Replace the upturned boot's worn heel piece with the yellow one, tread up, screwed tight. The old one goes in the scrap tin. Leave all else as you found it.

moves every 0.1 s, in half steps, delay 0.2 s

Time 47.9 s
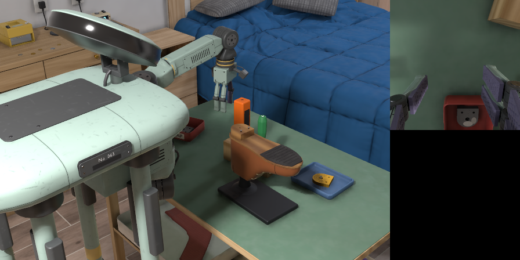C528 R526701674499600500450499413067e457661620

R598502436
R597504432
R588508431
R587510427
R585512421
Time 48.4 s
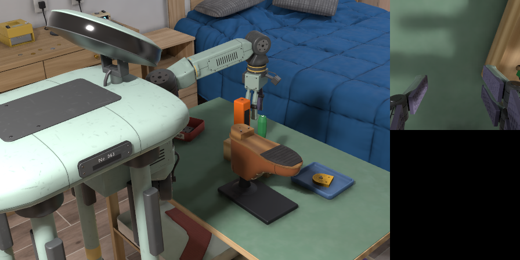C528 R551702658499600499451499413067e471660620

R581512416
R576512415
R572514414
R571514409
R567514407
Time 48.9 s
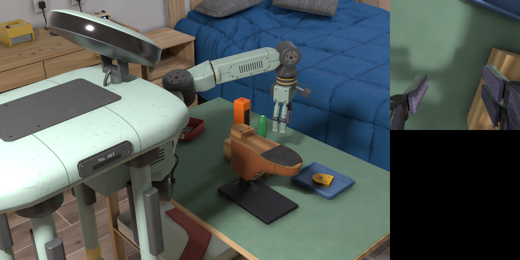C528 R571705635499600500451499413067e485661617

R564514404
R560516405
R560516402
R557514405
R545512419
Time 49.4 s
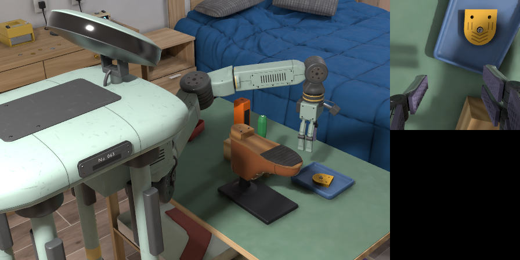C528 R588710610499600500451499413067e499661613

R533510440
R519504469
hold
R500500500499498498500
R498500501
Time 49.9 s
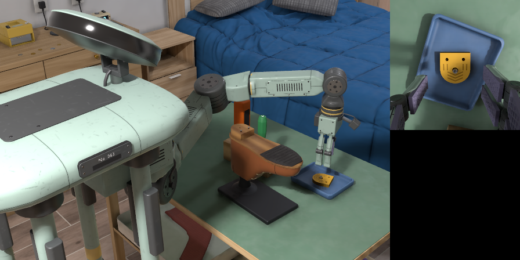C528 R595711597499600500451499413067e507661609

hold
hold
R500500500e497474493
Re493452485
Re495442478
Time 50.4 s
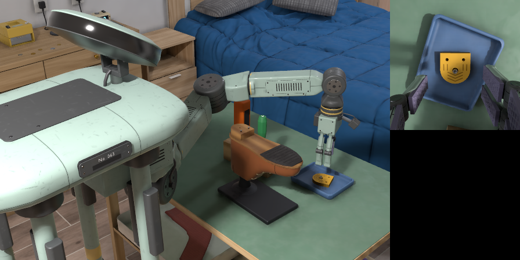C528 R595712597500600499452499413067e506660609

Re498444476
Re497444471
Re500452474
hold
hold
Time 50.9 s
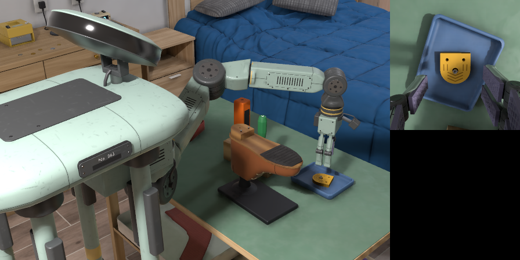C528 R595712597500600499452499412067e505646603

hold
hold
R500526500e500524513
R497552500e500552528
R497572500e501570536
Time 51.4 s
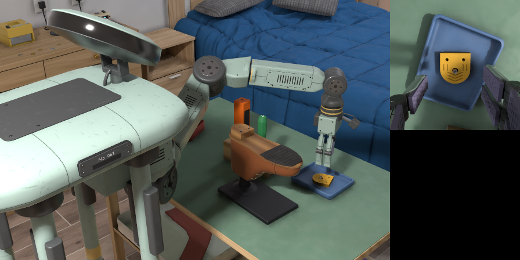C528 R595713597500600499452499412067e505646603

R499572498e502576534
R500562500e505556522
R500550500e502532512
R500528500e501514504
hold
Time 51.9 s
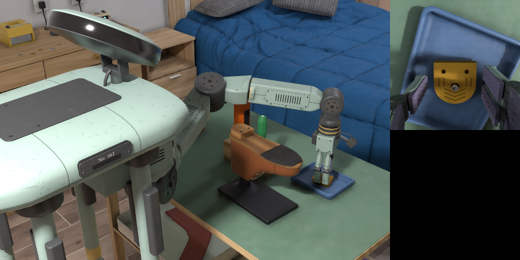C528 R595730597500600499452499412067e505661610

hold
R500498500500500500460
R500500500500500500460
R500500500500500500460
R499500498500500500460
R499500498500500500460
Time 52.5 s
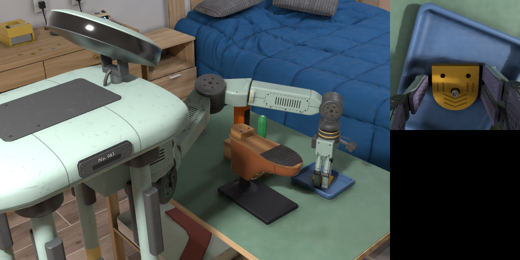C528 R595731597500600499452499412060e505662610

R500500500500500500490
R500500500500500500490
R500500500500500500490
R500498500
R500482500
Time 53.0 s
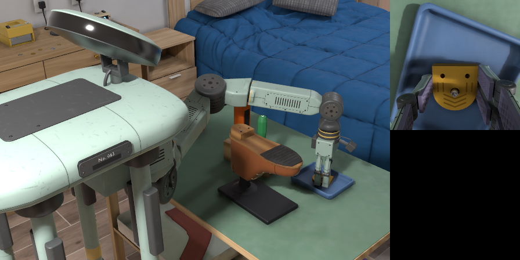C528 R595731597500600499452499412052e505662610

R498460501
R493432501500502500500
R482414499501506502500e483480501
R469402500501510502500e473478504
R454400501500514500500e463468505
